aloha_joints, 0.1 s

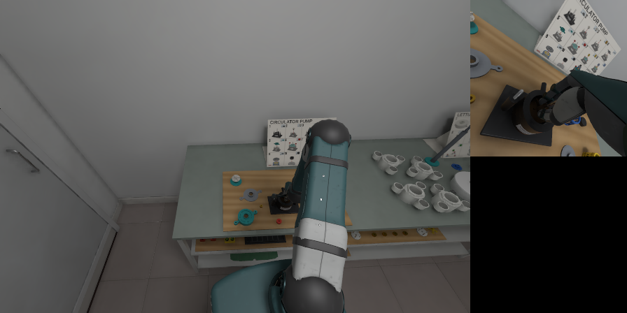R joints 26 60 116 -33 0, 506 -201 849, 0 0 -100, 90 -44 0, 7, tips 14 33 124, 24 55 126, 7 56 125. Torso joints 787. Camera 19 158 1739, 67 -12 -73, -18 -98 0
[0.454, 1.047, 2.021, -0.569, -0.002, 0.07, 0.014, 0.033, 0.124, 0.024, 0.055, 0.126, 0.007, 0.056, 0.125, 0.787]

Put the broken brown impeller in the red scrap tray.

[0.454, 1.000, 2.049, -0.550, -0.002, 0.00, 0.016, 0.042, 0.122, 0.023, 0.049, 0.124, 0.006, 0.053, 0.123, 0.787]
